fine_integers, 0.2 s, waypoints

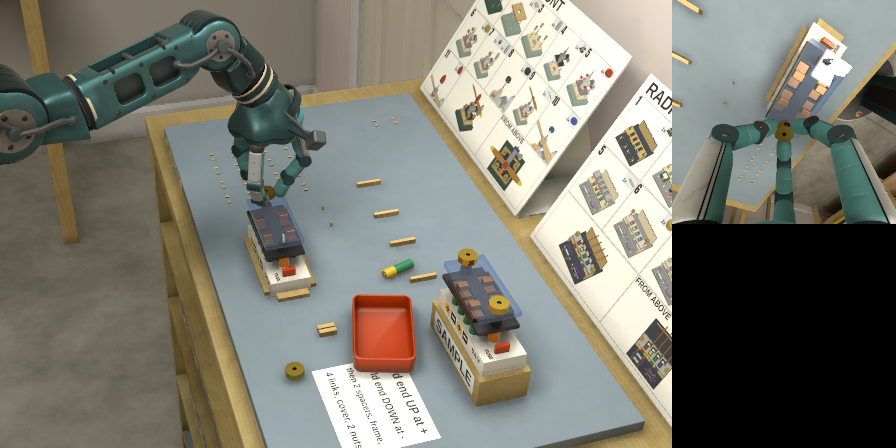R 545 -89 941, -1 1 -100, -89 45 2, 18, tips 0 -18 151, 15 9 151, -14 8 151. Base. Camera -174 -954 1737, 56 57 -61, 72 -69 2
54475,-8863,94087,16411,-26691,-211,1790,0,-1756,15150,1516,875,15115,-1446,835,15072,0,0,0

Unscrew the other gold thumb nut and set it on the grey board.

54507,-8971,94167,18158,-25612,-45,311,0,-842,14758,411,172,14512,-497,264,14577,-3,0,3
